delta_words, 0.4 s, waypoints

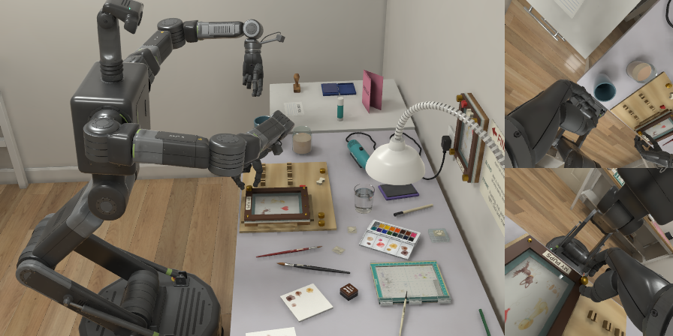R -69 1054 1605, -1 100 1, -100 -1 -8, 26, tips 15 27 125, 24 68 126, 6 67 125, -10 40 66, -22 39 60. L -39 915 2010, -11 47 -88, -6 -88 -46, 23, tips 15 -27 124, 24 -66 125, 6 -66 125, -10 -40 66, -21 -39 59. Base. Camera 1117, -3 53 85, 100 5 0

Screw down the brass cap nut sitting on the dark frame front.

R right 1 down 7 near 1 ccw 22 tipright 1 close 12t500504499i500491500m500492500r500500500l500501499 L down 1 tipaway 0 open 1t500500500m500500500r500500499l499500499 B500500500
